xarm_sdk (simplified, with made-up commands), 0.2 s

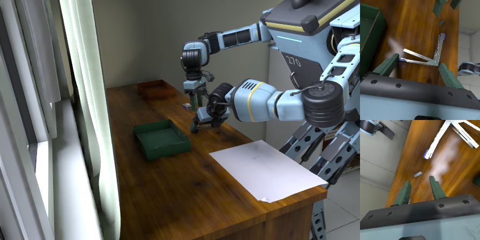R 526 -97 49, -6 2 -100, 67 74 -3, 46. L 538 58 19, 11 -64 -76, -99 -16 0, 100. Base. Camera 836 1077 492, -18 -91 -38, -97 22 -6
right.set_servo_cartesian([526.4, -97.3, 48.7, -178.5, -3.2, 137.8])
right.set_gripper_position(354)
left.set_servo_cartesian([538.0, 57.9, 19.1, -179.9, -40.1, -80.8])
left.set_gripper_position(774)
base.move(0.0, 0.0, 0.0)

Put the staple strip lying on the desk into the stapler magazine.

right.set_servo_cartesian([526.3, -96.5, 42.3, -179.9, -3.8, 156.6])
left.set_servo_cartesian([538.0, 57.9, 19.0, -179.9, -40.2, -80.8])
left.set_gripper_position(698)
